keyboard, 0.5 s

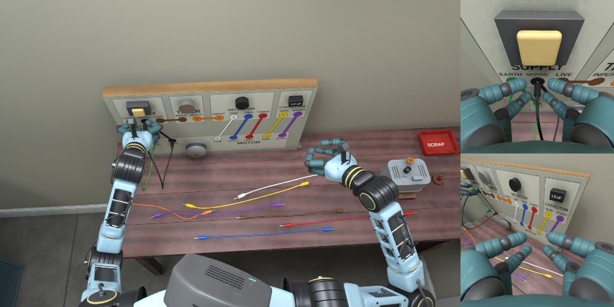R 231 857 457, -50 42 76, 84 0 55, 25, tips 19 -21 109, 19 21 110, -19 16 131, -19 -17 131. L -269 927 578, -4 46 89, 100 0 5, 25, tips 19 20 109, 19 -21 109, -19 -17 131, -19 17 131. Base. Camera 1996, 0 89 46, 100 0 0

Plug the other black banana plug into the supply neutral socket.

L> f1 s1 x1 middle 0 4 0 ring 0 -4 0
